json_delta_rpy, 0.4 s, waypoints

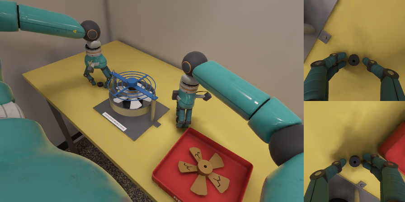R 517 66 17, 0 0 -100, -73 -69 0, 38, tips 0 -28 146, 12 27 146, -12 27 147. L 440 456 17, 0 0 -100, -59 80 0, 38, tips 0 28 146, 12 -27 146, -12 -27 146. Base. Camera 111 -101 488, 58 44 -68, 65 -76 7

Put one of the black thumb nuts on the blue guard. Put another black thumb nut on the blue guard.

{"right": {"position": {"x": 0.5, "y": -1.6, "z": 0.1}, "grip": 0.19, "thumb": {"thumb_x": 0.0, "thumb_y": 8.1, "thumb_z": 0.0}, "index": {"index_x": 0.0, "index_y": -7.7, "index_z": 0.7}, "middle": {"middle_x": 0.0, "middle_y": -7.5, "middle_z": 0.0}}, "left": {"position": {"x": -0.6, "y": -0.7, "z": 0.0}, "rotation": {"roll": 0.4, "pitch": -0.3, "yaw": -0.5}, "grip": 0.19, "thumb": {"thumb_x": 0.0, "thumb_y": -8.2, "thumb_z": 0.0}, "index": {"index_x": 0.0, "index_y": 7.4, "index_z": 0.0}, "middle": {"middle_x": 0.0, "middle_y": 7.6, "middle_z": 0.0}}}
